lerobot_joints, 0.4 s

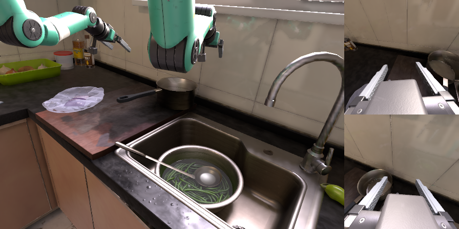R joints 0 12 98 0 -53 0, 535 -200 465, 84 0 -54, 0 -100 0, 80. L joints 0 12 92 0 -46 0, 535 200 433, 84 0 -54, 0 -100 0, 80. Torso joints 565. Base. Camera -304 -333 620, 85 26 -46, 33 -94 7
{"right_j1.pos": 0.0, "right_j2.pos": 12.5, "right_j3.pos": 98.0, "right_j4.pos": 0.0, "right_j5.pos": -53.1, "right_j6.pos": 0.0, "right_grip.pos": 100, "left_j1.pos": 0.0, "left_j2.pos": 11.6, "left_j3.pos": 91.6, "left_j4.pos": 0.0, "left_j5.pos": -45.8, "left_j6.pos": 0.0, "left_grip.pos": 100, "t1.pos": 565.1, "forward.pos": 0.0, "left.pos": 0.0, "turn_left.pos": 0.0}

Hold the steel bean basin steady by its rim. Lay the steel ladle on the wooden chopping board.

{"right_j1.pos": 0.9, "right_j2.pos": 5.7, "right_j3.pos": 102.0, "right_j4.pos": -3.8, "right_j5.pos": -52.6, "right_j6.pos": 6.7, "right_grip.pos": 94, "left_j1.pos": -0.4, "left_j2.pos": 5.6, "left_j3.pos": 97.2, "left_j4.pos": 7.8, "left_j5.pos": -47.8, "left_j6.pos": -9.3, "left_grip.pos": 91, "t1.pos": 565.1, "forward.pos": 0.0, "left.pos": 0.0, "turn_left.pos": 0.0}
